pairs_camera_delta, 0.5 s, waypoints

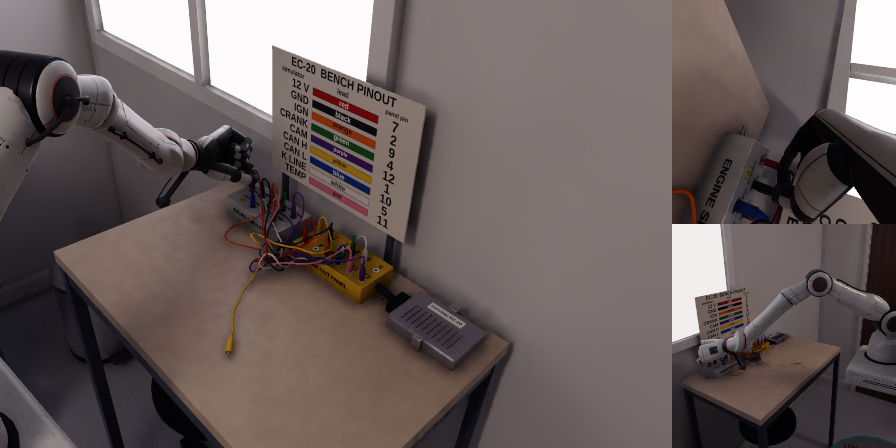R -194 -117 1368, 81 33 49, -25 -56 79, 0, tips 24 55 155, 26 77 157, 9 62 94, -14 58 84, -30 58 76. Base. Camera 778, 6 -82 -57

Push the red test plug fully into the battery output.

position x=-3 y=+16 z=+9 rotation rx=-0.1 ry=+0.4 rz=+0.3 thumb thumb_x=+4 thumb_y=+25 thumb_z=-15 index index_x=+5 index_y=-23 index_z=-17 middle middle_x=+0 middle_y=+2 middle_z=-5 ring ring_x=-1 ring_y=+3 ring_z=-4 little little_x=+0 little_y=+2 little_z=-4 | base forward=+0 left=+0 turn_left=+0.0
